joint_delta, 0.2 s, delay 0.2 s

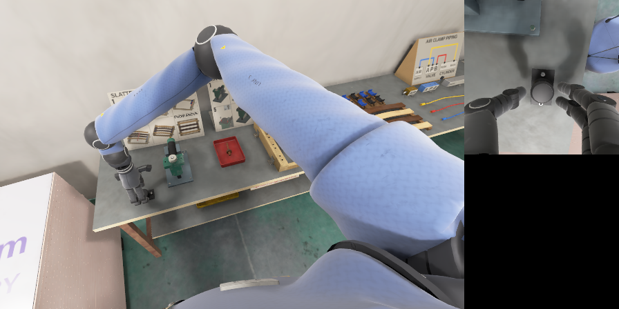R joints 89 -6 -120 84 -60 2 0, 670 229 44, 0 0 -100, -100 -2 0, 57, tips 0 -40 176, 15 39 178, -15 39 178. Torso joints 845. Base. Head -17 51. Camera 131 -23 855, 60 -18 -78, -29 -96 0

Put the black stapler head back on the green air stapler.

R490498495491506493495487t500507500i500494500m500494500 B500500500
